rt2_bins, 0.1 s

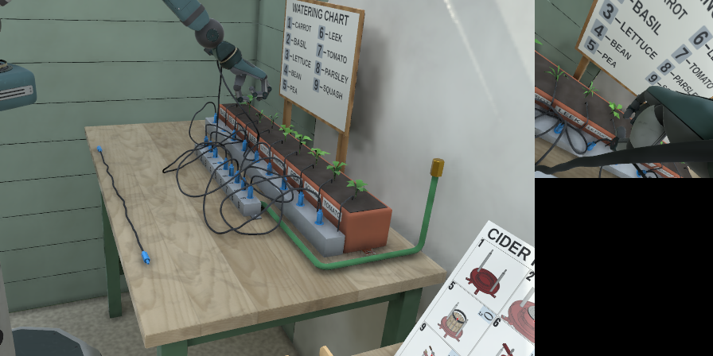R 576 -440 1047, 10 -4 -99, 71 -70 10, 10, tips 17 29 106, 18 65 108, 6 43 74. Base. Camera -662 -1162 1427, 81 43 -39, 49 -87 6

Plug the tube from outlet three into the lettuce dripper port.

0 128 129 130 121 127 134 229 128 128 128 128 128 128 128 128 128 128 128 128
